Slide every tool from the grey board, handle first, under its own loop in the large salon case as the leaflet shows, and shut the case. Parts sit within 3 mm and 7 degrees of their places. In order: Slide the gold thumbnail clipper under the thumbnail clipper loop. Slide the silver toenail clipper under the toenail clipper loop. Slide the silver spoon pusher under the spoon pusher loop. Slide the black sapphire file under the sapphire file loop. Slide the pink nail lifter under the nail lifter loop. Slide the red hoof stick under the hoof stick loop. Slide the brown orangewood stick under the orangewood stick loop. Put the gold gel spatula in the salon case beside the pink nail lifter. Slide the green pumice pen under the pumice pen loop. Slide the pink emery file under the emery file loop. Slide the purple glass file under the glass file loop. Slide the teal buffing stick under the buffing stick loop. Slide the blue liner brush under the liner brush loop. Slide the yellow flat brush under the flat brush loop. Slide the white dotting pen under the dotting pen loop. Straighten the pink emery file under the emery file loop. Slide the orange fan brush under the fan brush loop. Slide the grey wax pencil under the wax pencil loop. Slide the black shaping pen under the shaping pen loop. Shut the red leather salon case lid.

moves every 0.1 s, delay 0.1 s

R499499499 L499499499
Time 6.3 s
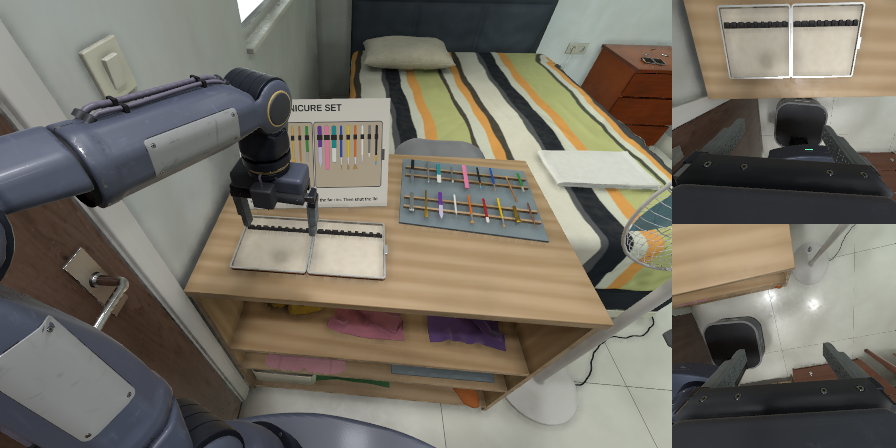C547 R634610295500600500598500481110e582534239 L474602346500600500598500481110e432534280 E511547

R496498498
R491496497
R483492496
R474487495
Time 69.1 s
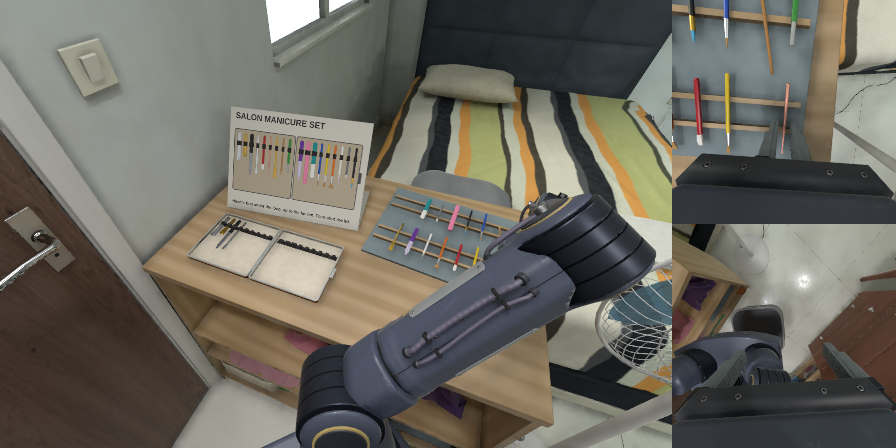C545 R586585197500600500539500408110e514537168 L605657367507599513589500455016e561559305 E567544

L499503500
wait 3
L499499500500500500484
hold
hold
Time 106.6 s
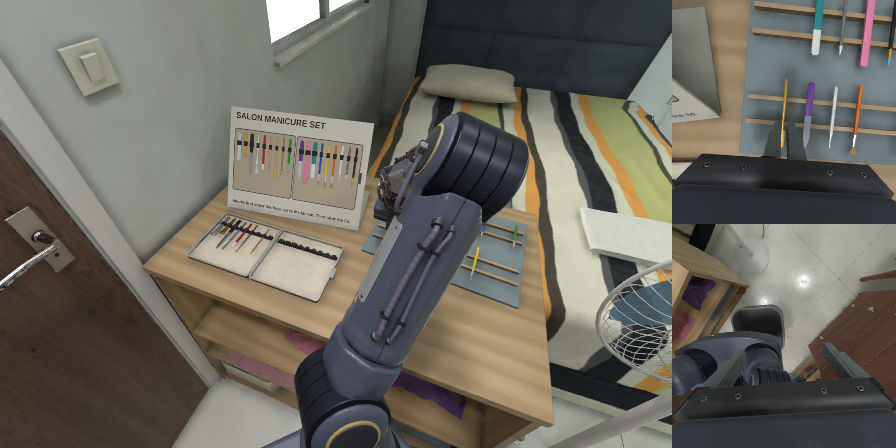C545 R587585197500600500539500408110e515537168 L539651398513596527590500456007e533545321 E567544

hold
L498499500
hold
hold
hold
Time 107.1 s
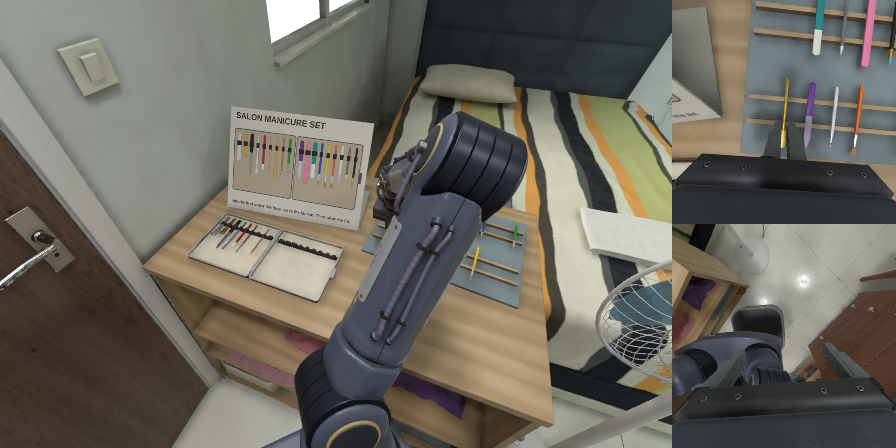C545 R587585197500600500539500408110e515537168 L539651398513596527590500456007e533545321 E567544

L500505501500500500509
L500510502
L500511502
L500507501500501499500
L500505500
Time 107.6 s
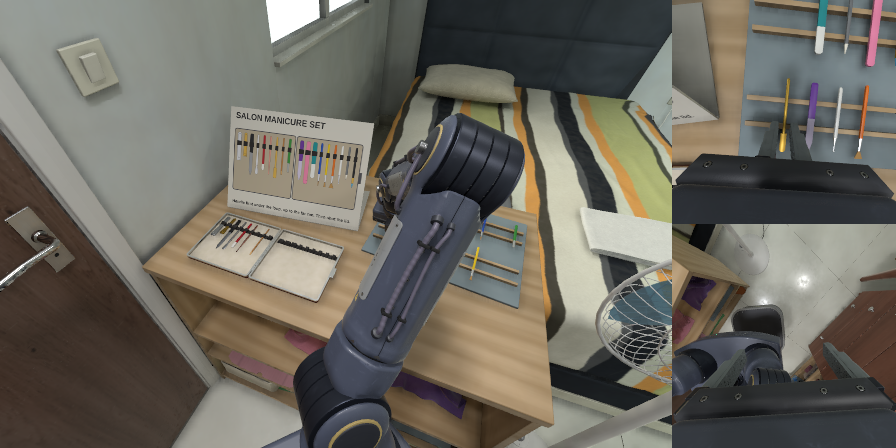C545 R587585197500600500539500408110e515537168 L539654399513596526590500456016e534547324 E567544

L500505500
L500505499
L500505499
hold
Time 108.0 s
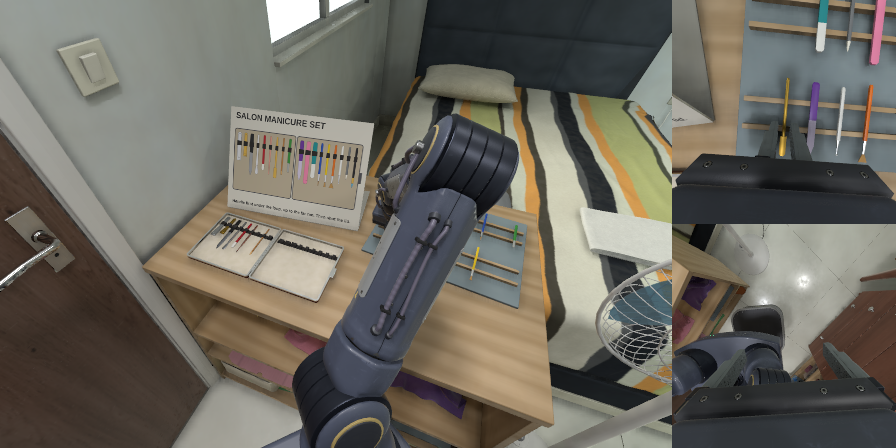C545 R587585197500600500539500408110e515537168 L539656399514595526589500455016e534548325 E567544

hold
L499499500
hold
L499499500500500500484
L500499499
hold
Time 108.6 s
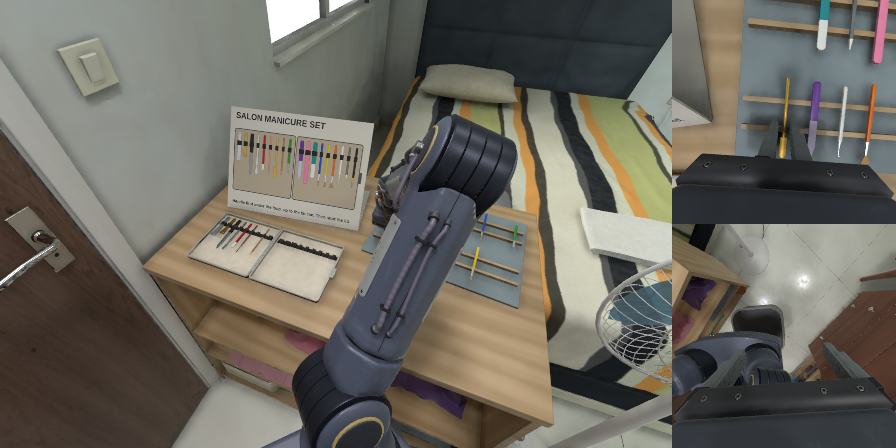C545 R587585197500600500539500408110e515537168 L539657399514596526589500455016e534548326 E567544

hold
hold
hold
L499498499
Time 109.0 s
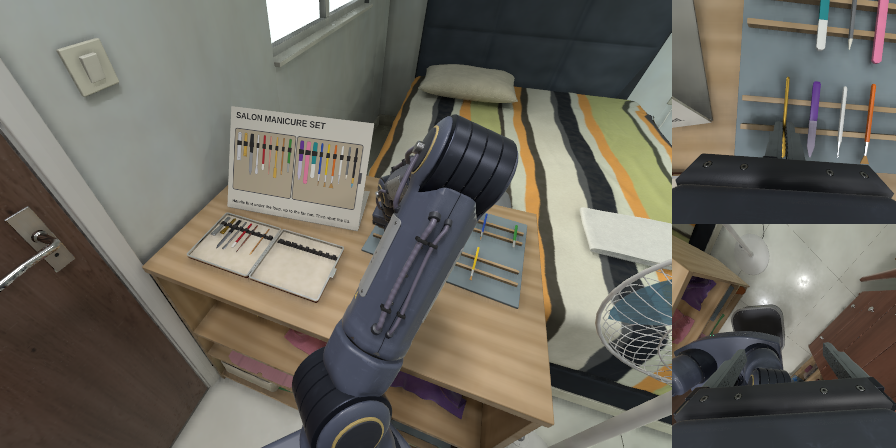C545 R587585197500600500539500408110e515537168 L539657399514596526589500455004e534548326 E567544

L499493499
L498488499
L490487498
L478488497500499500500
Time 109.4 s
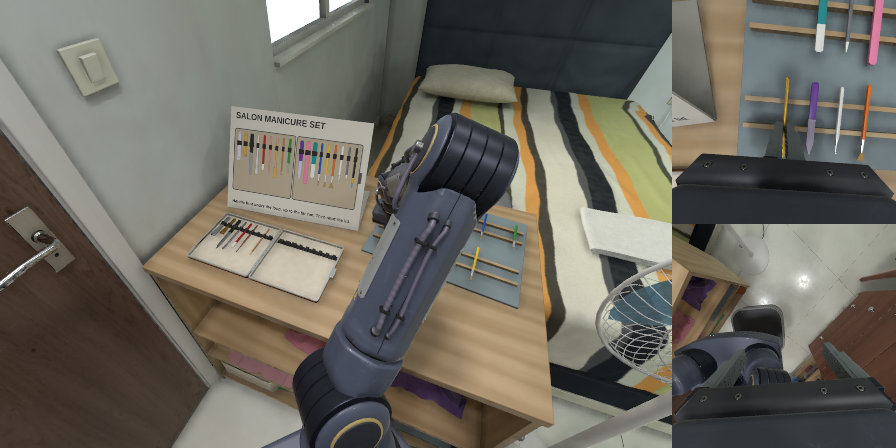C545 R587585197500600500539500408110e515537168 L539654399514596526589500455004e533547325 E567544

L464490496e481490498
L455493494500499500500
L449495494500499500500
L445496493499498501500
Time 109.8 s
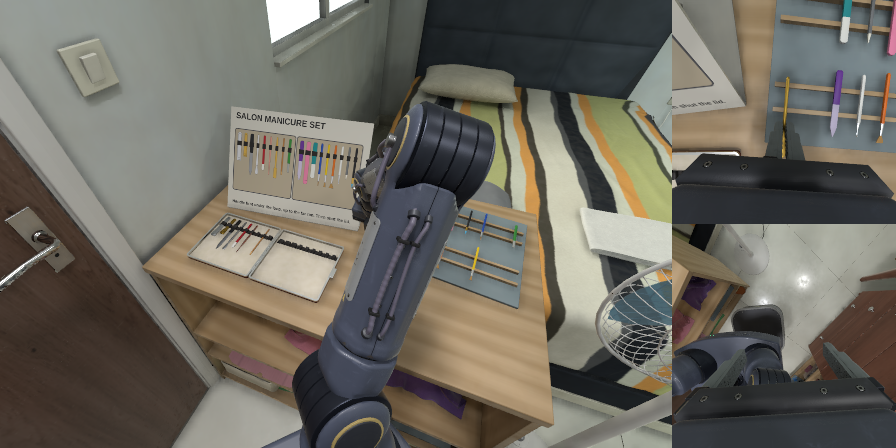C545 R587585197500600500539500408110e515537168 L524651397514595526590499456004e525543324 E567544

L445497493
L446497493
L446498493500498500500
L444499493e480500505
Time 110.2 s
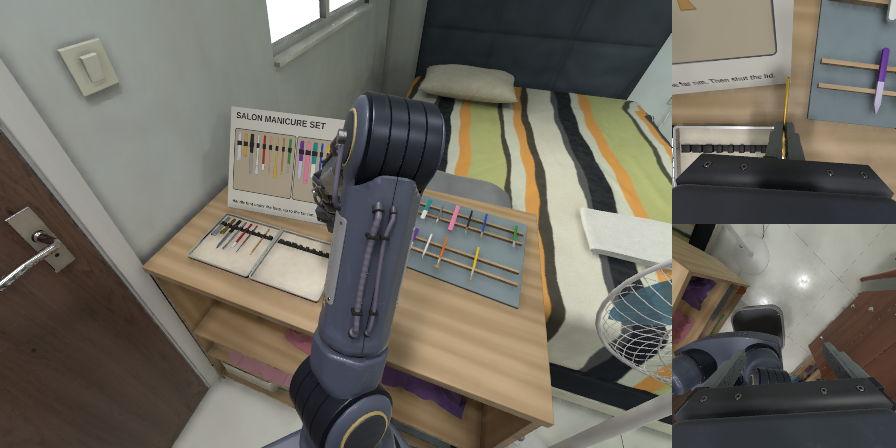C545 R587585197500600500539500408110e515537168 L502650395513596526590500457004e513541325 E567544

L445500493
L446500494500499501500
L446500494499498501500
L446501493
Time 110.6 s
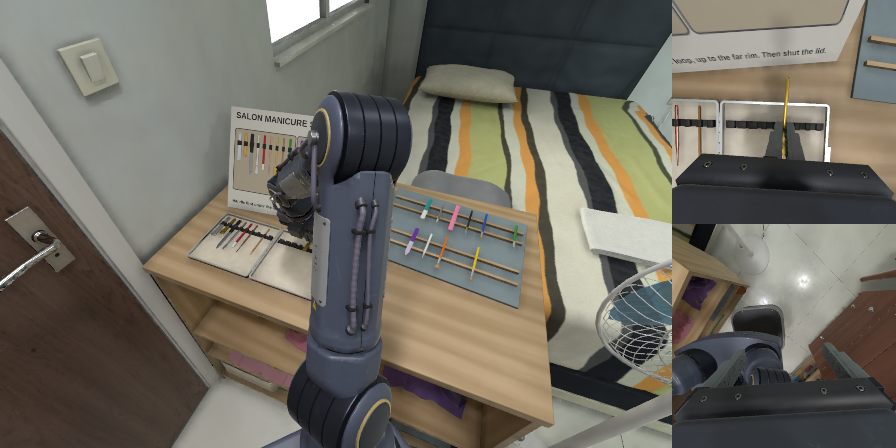C545 R587585197500600500539500408110e515537168 L480650392512596526591500460004e505541327 E567544

L445501493500499500500
L445502493500498500500
L446503493e488519525
L446505493e486522526
